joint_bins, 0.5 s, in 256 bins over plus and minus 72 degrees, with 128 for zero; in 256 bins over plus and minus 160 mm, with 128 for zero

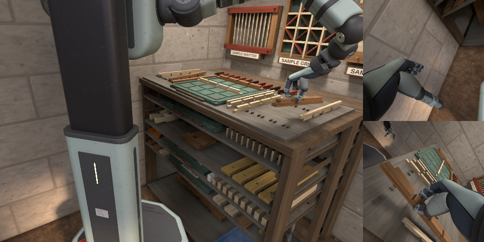R joints 152 65 -90 79 -77 -42 -93, 152 -577 921, 0 0 -100, 66 75 0, 13, tips 13 25 105, 20 51 105, 6 51 106, -8 34 49. L joints 25 1 9 54 34 66 43, 156 257 491, 7 3 -100, -90 -42 -8, 81, tips 13 10 103, 18 -89 104, 3 -89 105, -11 -90 102. Torso joints 768. Base. Camera -657 -379 1150, 89 21 -40, 24 -97 3

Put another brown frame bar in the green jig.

141 121 121 133 131 121 128 0 128 128 128 128 128 128 128 128 128 128 129 127 128 128 128 128 128 128 128 255 128 128 128 128 128 128 128 128 128 128 128 128 128 128 128 128
